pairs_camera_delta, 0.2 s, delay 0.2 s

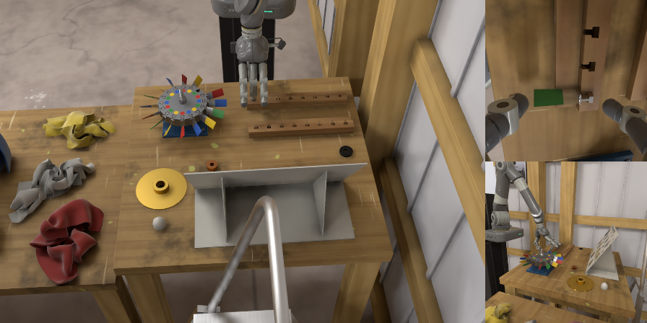R 32 -241 1696, 3 79 61, 2 61 -79, 83, tips 0 -55 176, 30 125 157, 0 52 178, -30 125 157. Base. Camera 1217, -3 -63 -77

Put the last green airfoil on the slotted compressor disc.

position x=+1 y=+10 z=+13 rotation rx=+0.2 ry=+0.0 rz=-0.1 grip=-13 thumb thumb_x=+0 thumb_y=+7 thumb_z=+0 index index_x=+0 index_y=-1 index_z=+1 middle middle_x=+0 middle_y=-8 middle_z=+0 ring ring_x=+0 ring_y=+0 ring_z=+0
